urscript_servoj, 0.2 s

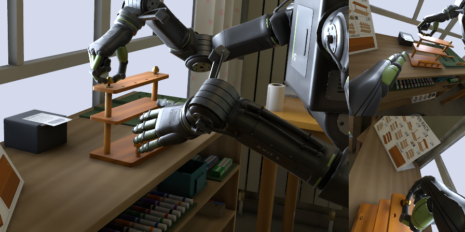R joints 61 26 -45 99 58 -86 10, 530 -67 187, 0 0 -100, 74 68 0, 5, tips 18 32 107, 18 60 108, 6 45 65, -10 42 58, -22 41 52. L joints -5 51 11 122 102 -72 21, 336 202 158, -34 -75 -57, -93 37 7, 30, tips 56 -104 74, 27 -144 97, 4 -154 102, -18 -145 98, -40 -123 85. Torso joints 385. Base. Camera 372 1247 469, 0 -97 -26, -100 -1 6
servoj([1.0677, 0.4515, -0.7816, 1.7197, 1.0054, -1.5008, 0.1792]) # right
rq_move(241) # right
set_thumb([0.018, 0.032, 0.107]) # right
set_index([0.018, 0.060, 0.108]) # right
set_middle([0.006, 0.045, 0.065]) # right
set_ring([-0.010, 0.042, 0.058]) # right
set_little([-0.022, 0.041, 0.052]) # right
servoj([-0.0886, 0.8860, 0.1945, 2.1216, 1.7889, -1.2632, 0.3658]) # left
rq_move(176) # left
set_thumb([0.056, -0.104, 0.074]) # left
set_index([0.027, -0.144, 0.097]) # left
set_middle([0.004, -0.154, 0.102]) # left
set_ring([-0.018, -0.145, 0.098]) # left
set_little([-0.040, -0.123, 0.085]) # left
set_torso([0.385])
set_base([0.000, 0.000, 0.0000])

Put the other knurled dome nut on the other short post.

servoj([1.0643, 0.4514, -0.7829, 1.7184, 1.0034, -1.4977, 0.1782]) # right
rq_move(255) # right
set_thumb([0.018, 0.034, 0.106]) # right
set_index([0.018, 0.055, 0.106]) # right
set_little([-0.021, 0.041, 0.052]) # right
set_thumb([0.056, -0.104, 0.075]) # left
set_ring([-0.018, -0.145, 0.097]) # left
set_little([-0.040, -0.124, 0.084]) # left
set_base([0.000, 0.000, 0.0002])
